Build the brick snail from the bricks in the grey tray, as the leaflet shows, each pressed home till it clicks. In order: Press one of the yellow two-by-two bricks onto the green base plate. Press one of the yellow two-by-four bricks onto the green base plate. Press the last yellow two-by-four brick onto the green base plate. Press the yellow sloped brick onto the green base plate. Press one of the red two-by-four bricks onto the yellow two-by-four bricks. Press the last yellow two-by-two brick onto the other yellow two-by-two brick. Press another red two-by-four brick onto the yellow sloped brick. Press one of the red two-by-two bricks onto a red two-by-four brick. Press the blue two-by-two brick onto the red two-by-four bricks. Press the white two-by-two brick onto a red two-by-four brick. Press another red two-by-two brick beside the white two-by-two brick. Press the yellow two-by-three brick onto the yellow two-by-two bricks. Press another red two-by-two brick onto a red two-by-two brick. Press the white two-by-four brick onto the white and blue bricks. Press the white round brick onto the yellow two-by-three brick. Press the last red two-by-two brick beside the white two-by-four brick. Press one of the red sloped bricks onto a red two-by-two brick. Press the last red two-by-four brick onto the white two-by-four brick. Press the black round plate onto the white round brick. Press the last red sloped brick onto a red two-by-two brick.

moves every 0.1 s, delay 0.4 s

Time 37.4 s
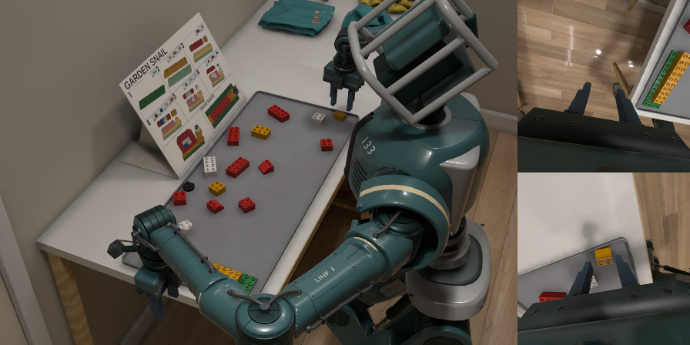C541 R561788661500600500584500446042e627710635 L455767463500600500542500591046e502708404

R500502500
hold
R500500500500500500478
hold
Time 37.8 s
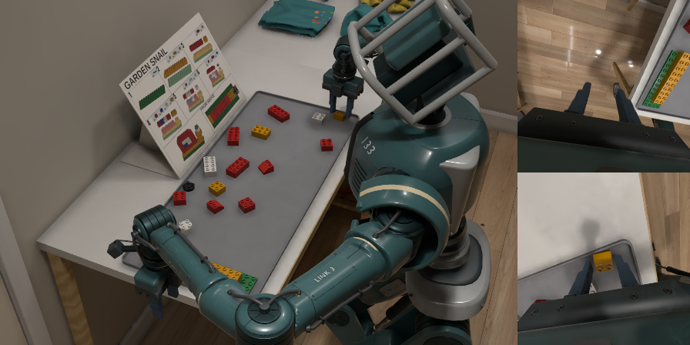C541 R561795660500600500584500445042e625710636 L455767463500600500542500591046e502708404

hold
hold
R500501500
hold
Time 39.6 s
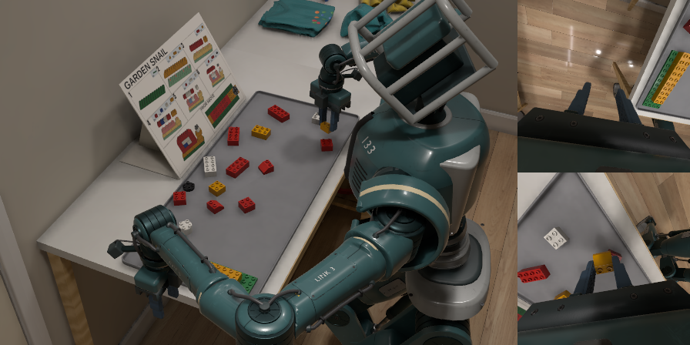C541 R546783624500600500563500422030e617711640 L455767463500600500542500591046e502708404

R476497444500515500500
R476497444500515500500e425502497
R476498444500515501500e423500488
R476498443500515501500
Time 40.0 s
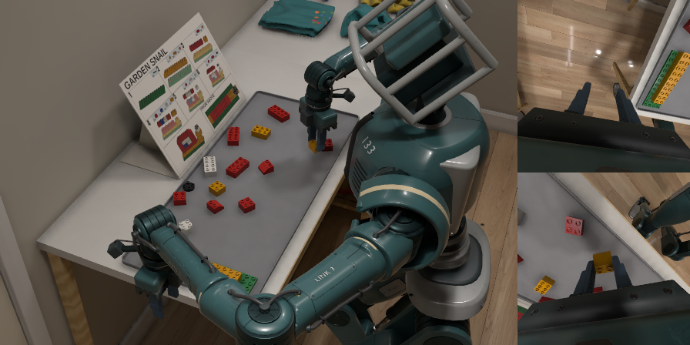C541 R536781600500600500545500411030e594712645 L455767463500600500542500591046e502707404

R476499443500514500500
R476499443499515500500
R476499442499515501500
R476499442500515501500e444506455
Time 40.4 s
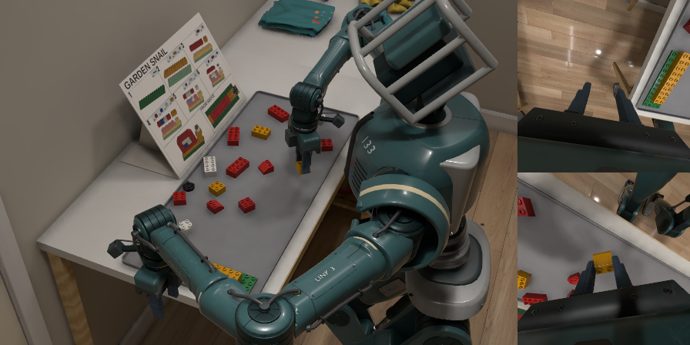C541 R525780573500600501523501403030e561713641 L455767463500600500542500591046e502707404

R476500442500514501500e450504451
R476501443500514501500e458505450
R476502443499514501500e465506448
R476502443499515500500e470505445
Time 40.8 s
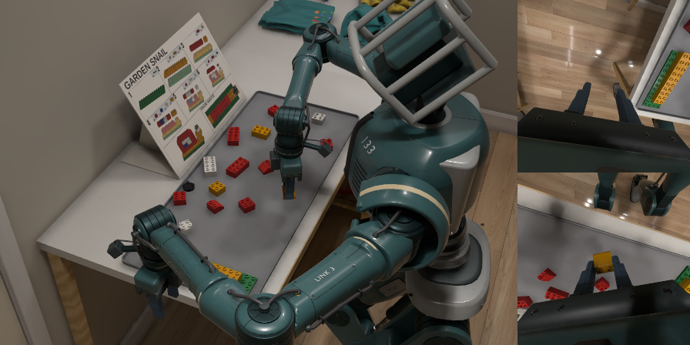C541 R516780552500600500504500400030e534717624 L455767463500600500542500591046e502708404

R476503443500515500500e475505444
R476504444500514501500
R476506444499514501500
R478509448499513501500
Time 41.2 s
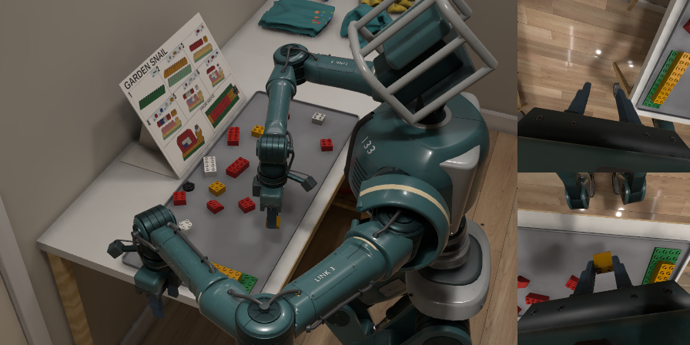C541 R505781524501600500480500402030e518719601 L455767463500600500542500591046e502707404

R483513462500510501500
R489515478500506501500
R494511491
R498504498
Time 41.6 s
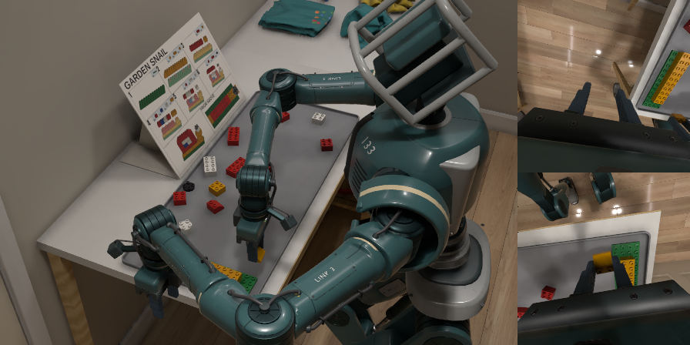C541 R495784501501600500461501408030e511722576 L455767463500600500542500591046e502708404

hold
hold
hold
hold
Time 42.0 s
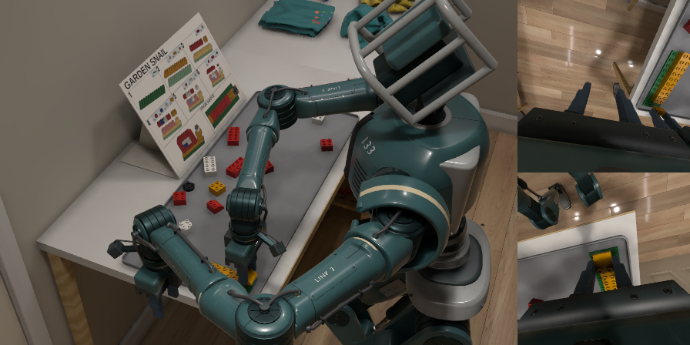C541 R493787498500600500458500409030e511724570 L455767463500600500542500591046e502708404

R498507501
R496514501
R496514501
R497509502
R498505502
R498504501
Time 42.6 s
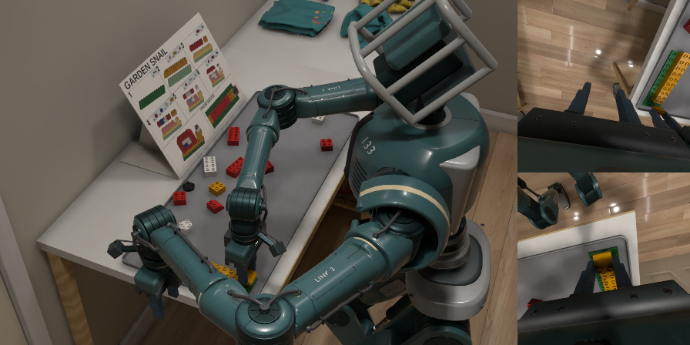C541 R493790498500600500458500409030e511725570 L455767463500600500542500591046e502708404

R498504500
R499503500
R500504500
R500506500
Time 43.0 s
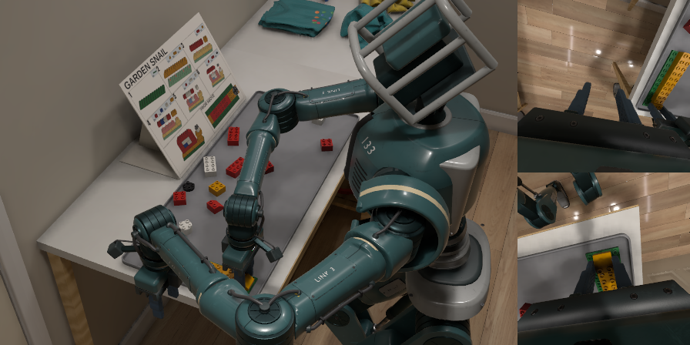C541 R492793498500600500458500409030e512727570 L455767463500600500542500591046e502708404

R500508500
R500510500
R500512500
R500515500
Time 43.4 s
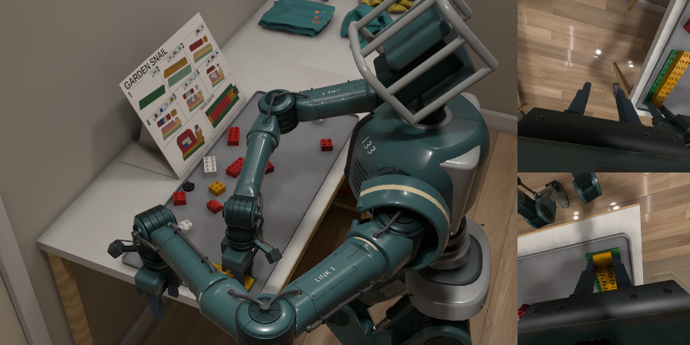C541 R492794498500600500458500409030e512727569 L455767463500600500542500591046e502708404

R500516500500501500500
hold
hold
R500509500
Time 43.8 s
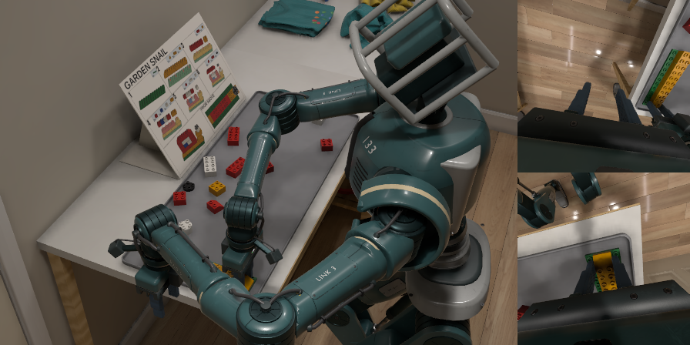C541 R492794498500600500458500409031e512727569 L455767463500600500542500591046e502708404

R500504500500500499507
R500502500
R500501500500500500510
hold
hold
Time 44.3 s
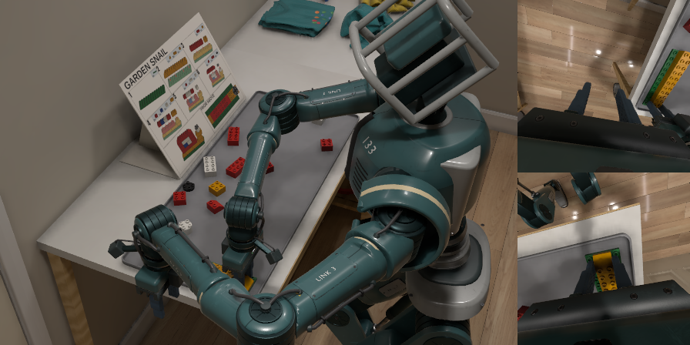C541 R492794498500600500458500409031e512727570 L455767463500600500542500591046e502708404

hold
R500498500500500499505
R500486502
R500474507500497500500
R498470524500490500500
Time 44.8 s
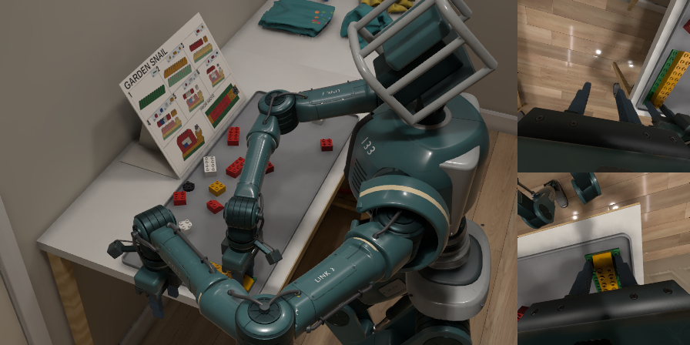C541 R491794499500600500458500409041e512727570 L455767463500600500542500591046e502708404

R497474543500484500500
R496481554500480500500
R497488557500478499500
R497494557500477499500
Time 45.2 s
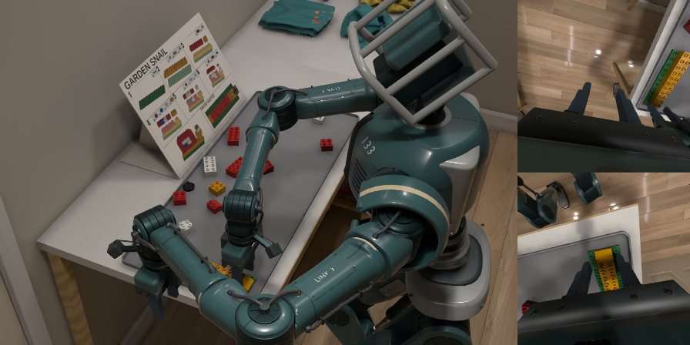C541 R491787501500600500461500408046e511723575 L455767463500600500542500591046e502708404

R497496558500477500500
R497499558500477500500
R497500558501478499500
R496501557501478499500
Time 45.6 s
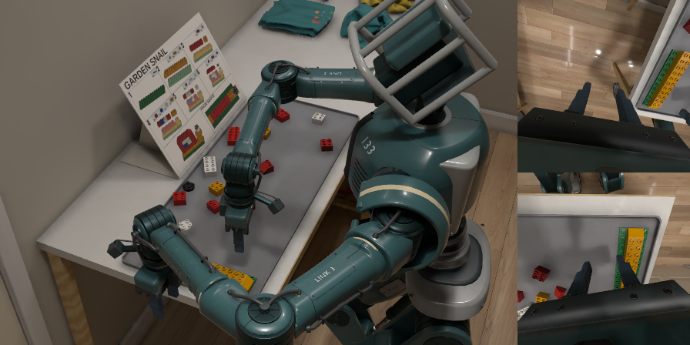C541 R490779526500600499494499400046e516718597 L455767463500600500542500591046e502708404

R496502557500477500500
R496504558500477500500
R497505558500477499500
R497506557500477499500
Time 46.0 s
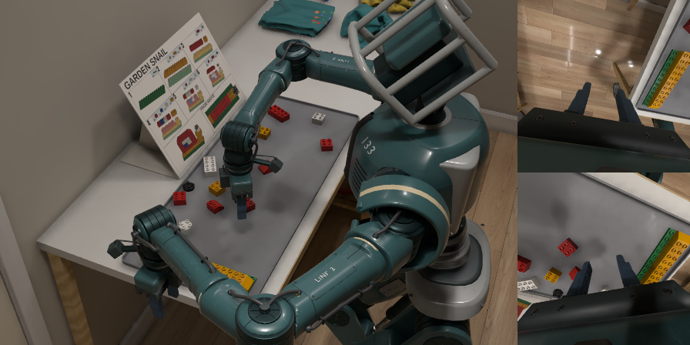C541 R489779548500600500523500403046e526716615 L455767463500600500542500591046e502708404

R497508557500477500500
R497510556500478500500e526498519
R497512553500479500500
R497513540500484500500
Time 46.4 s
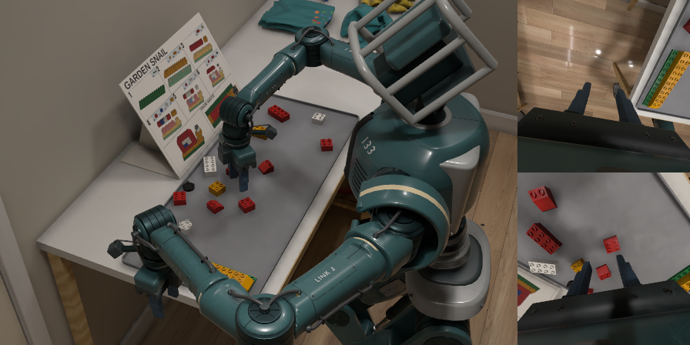C541 R487781576500600500557499418046e539716628 L455767463500600500542500591046e502708404

R498514527500489500500
R499509513
R500503505501498500500
hold
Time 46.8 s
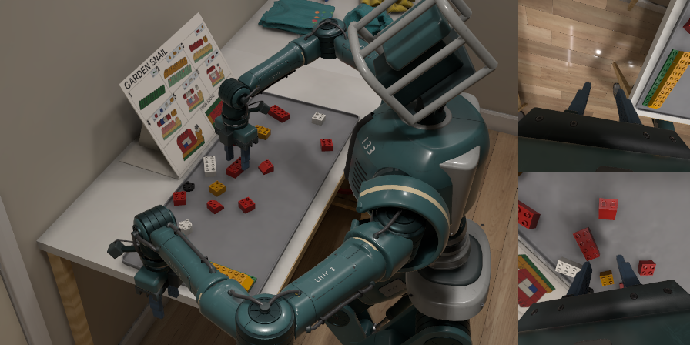C541 R486786597500600500578499438046e549716635 L455767463500600500542500591046e502708404

hold
R500511500500501500500
R501521500
R501521500500501500500
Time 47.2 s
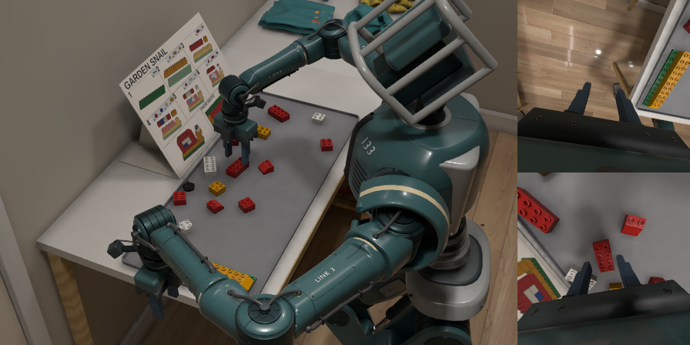C541 R485788601500600500582500442046e549717635 L455767463500600500542500591046e502708404

R500513500
R500507499
hold
R500500500
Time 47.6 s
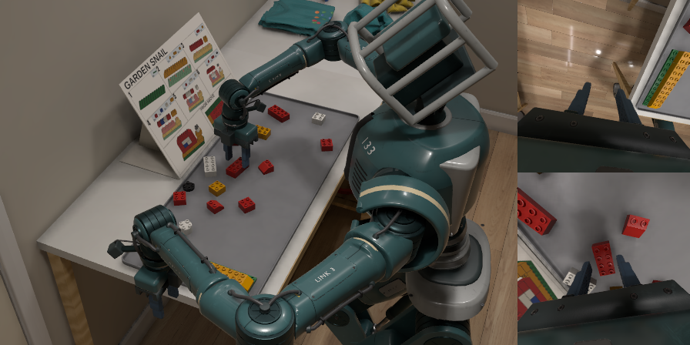C541 R486794601501600500581499442046e549720635 L455767463500600500542500591046e502708404

R500499500500500500473
R500500500
hold
hold
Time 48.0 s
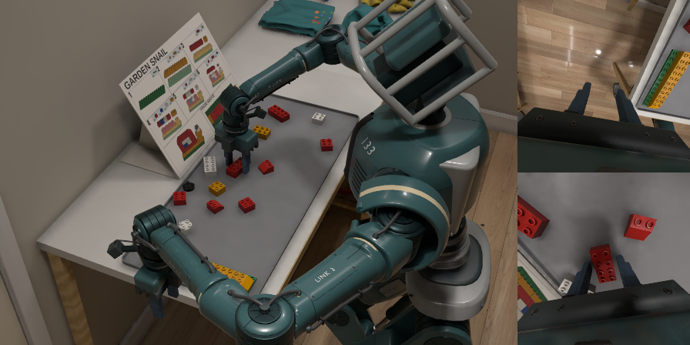C541 R486796601500600500581500441046e549720635 L455767463500600500542500591046e502708404

hold
hold
hold
hold
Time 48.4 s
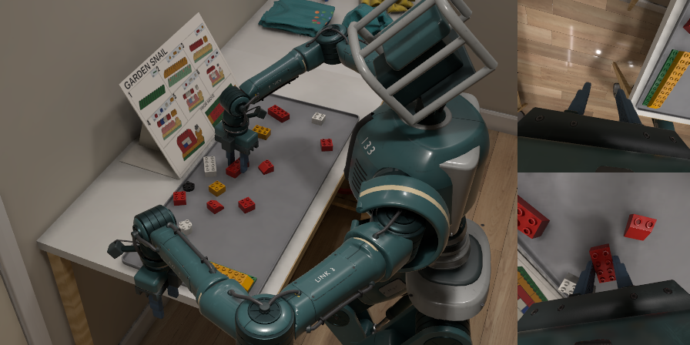C541 R486796601500600500581500441031e549720635 L455767463500600500542500591046e502708404

hold
hold
R500501500
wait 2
R500489496500498500500 L499500500500509500500
R499477490500494500500 L499499500500518500500
R496472475500486501500 L500499500500520500500
R493477460500478500500 L500501500500517500500
R492484452500474499500e473493482 L500501500500511500500
R492488449500473500500e470492478
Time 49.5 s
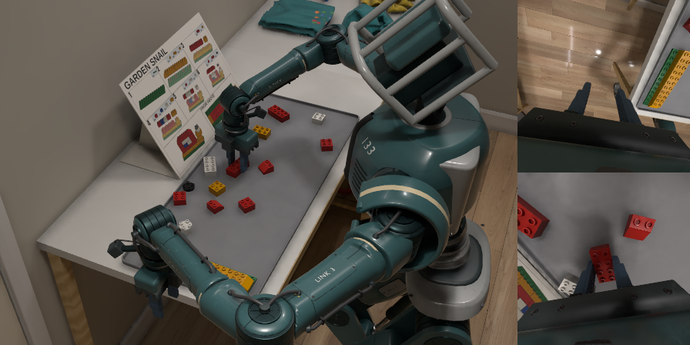C541 R486792599500600500583500444030e549719635 L455767463500600500553500584046e502708404

R493491449499472500500
R492493448499472500500
R491495448500472500500
R492497449500472500500
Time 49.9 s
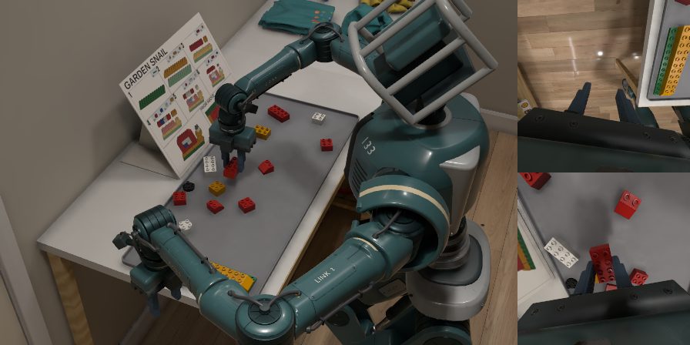C541 R483784583500600500596500472030e538715628 L455767463500600500567500574046e502708404

R492497449500472500500
R492498448499472500500
R492499448499472500500
R492501448499472500500
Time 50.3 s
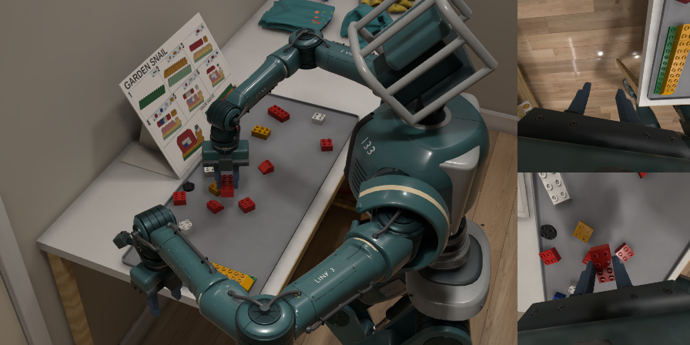C541 R479782558500600500598500518030e526715615 L455767463500600500567500574046e502708404

R492502448500472500500
R492503449500472501500
R492505449500472501500
R493507452499474500500
